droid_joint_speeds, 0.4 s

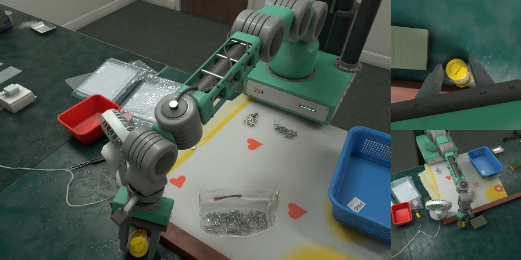R joints 1 68 3 34 6 61 -30, 793 -40 24, 24 -6 -97, 37 -92 15, 52. Torso joints 440. Camera 995 249 681, -60 -41 -69, -56 83 -1

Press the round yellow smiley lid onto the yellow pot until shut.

[0.00, 0.01, 0.00, 0.00, 0.00, 0.00, 0.00, 0.55, 0.000]
